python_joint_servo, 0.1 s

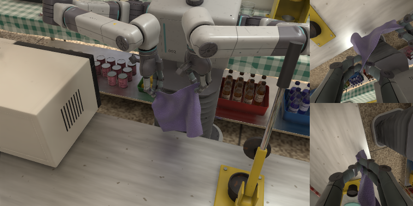R joints 126 38 -96 109 -69 84 84, 459 -47 997, 0 14 -99, -97 23 4, 0, tips 0 -7 147, 12 3 147, -12 5 149. L joints 132 35 -98 98 -57 103 -59, 453 96 1055, -21 5 -98, -54 -84 7, 0, tips 0 7 147, 12 -7 148, -12 -6 147. Torso joints 153. Camera 1176 183 1602, -72 -23 -66, -31 95 0
right.servo_j([2.198, 0.660, -1.669, 1.894, -1.201, 1.469, 1.460])
right.gripper.move(0.000)
right.move_thumb(0.000, -0.007, 0.147)
right.move_index(0.012, 0.003, 0.147)
right.move_middle(-0.012, 0.005, 0.149)
left.servo_j([2.298, 0.611, -1.715, 1.715, -1.003, 1.790, -1.029])
left.gripper.move(0.000)
left.move_thumb(0.000, 0.007, 0.147)
left.move_index(0.012, -0.007, 0.148)
left.move_middle(-0.012, -0.006, 0.147)
torso.move(0.153)

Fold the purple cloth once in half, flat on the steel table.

right.servo_j([2.189, 0.651, -1.665, 1.880, -1.151, 1.529, 1.393])
right.move_thumb(0.000, 0.007, 0.140)
right.move_index(0.012, -0.006, 0.143)
right.move_middle(-0.012, -0.008, 0.143)
left.servo_j([2.280, 0.636, -1.703, 1.764, -1.001, 1.769, -1.176])
left.move_thumb(0.000, -0.007, 0.139)
left.move_index(0.012, 0.005, 0.142)
left.move_middle(-0.012, 0.005, 0.142)
